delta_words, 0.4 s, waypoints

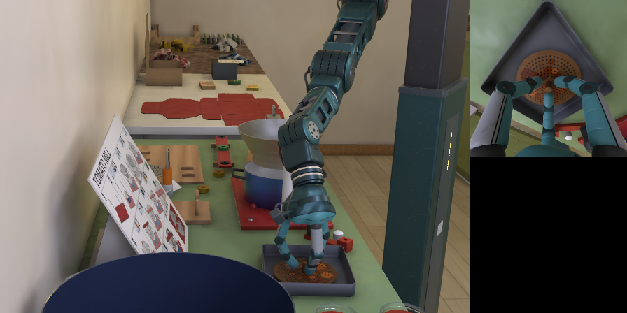R 148 568 1160, 0 100 0, -27 0 96, 26, tips 0 -21 152, 18 10 152, -19 11 153. Base. Camera 1356, 1 30 96, 100 -2 0

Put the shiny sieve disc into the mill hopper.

R left 4 up 116 away 6 cw 1 open 1t500500500i500499500m500500500 B500500500
